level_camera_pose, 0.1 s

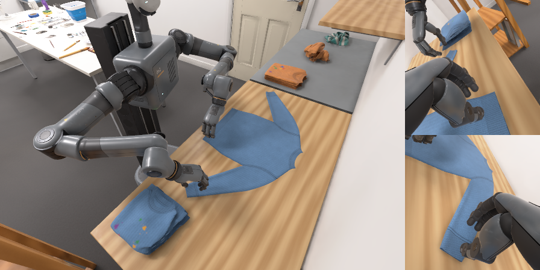R -56 673 380, 0 100 0, 97 0 26, 34, tips 17 22 123, 26 72 124, 6 72 124, -15 72 121. L 16 673 657, 0 100 1, 45 -1 89, 29, tips 17 -24 123, 26 -70 125, 6 -69 124, -15 -70 121. Camera 733, -2 73 68, 100 3 0
R486668345500600500597500526034t500500500i500500500m500500500r500500500 L504668414500600501545499589029t500500500i500500500m500500500r500500500

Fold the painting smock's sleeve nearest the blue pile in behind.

R486669345500600500597500526034m500501500 L504669414500600501545499589029
